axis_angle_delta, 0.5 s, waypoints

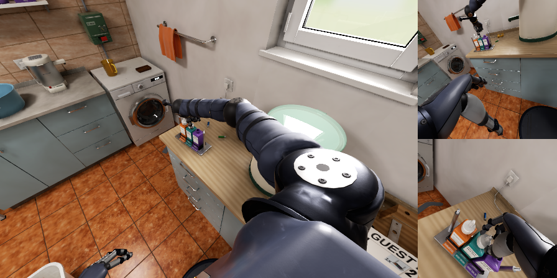R 680 -462 158, 6 2 -100, 31 -95 0, 8, tips 1 29 125, 29 61 125, 6 44 69, -10 41 62, -21 40 56. L 302 121 147, -18 -29 -94, -66 74 -10, 96, tips 15 12 123, 21 -106 124, 4 -106 125, -13 -107 122, -28 -104 102. Base. Head -44 47. Camera 107 -55 776, 49 -47 -73, -69 -72 0

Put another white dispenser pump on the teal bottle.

right position: 0.0 0.0 -0.1; rotation: 0.22 -0.97 -0.10 0.6; gripper: 0.2; thumb: 1.8 1.1 -0.4; index: -1.1 -0.9 -0.4; middle: 0.0 0.0 -0.1; ring: 0.0 0.0 0.0; little: 0.0 0.0 -0.1
left position: 0.0 0.0 0.0; rotation: -0.54 0.34 0.77 0.5
base: 0.0 0.0 0.0
